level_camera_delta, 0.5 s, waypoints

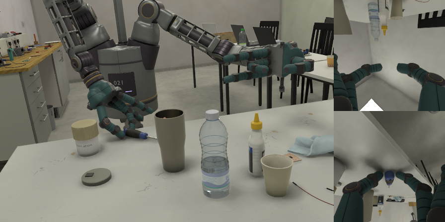R -222 482 1275, 46 84 -29, 52 1 86, 43, tips 0 -36 232, 37 164 206, 0 34 234, -37 164 206. L 329 226 1021, -44 0 -90, 90 0 -44, 45, tips 0 38 208, 37 -164 206, 0 -35 211, -37 -161 209. Camera 511, -3 31 95, 100 9 0

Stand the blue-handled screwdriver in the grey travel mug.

R500500500500500500485t500508500m500493500 L500500500500500500499t500500500i500501500m500500500r500497497
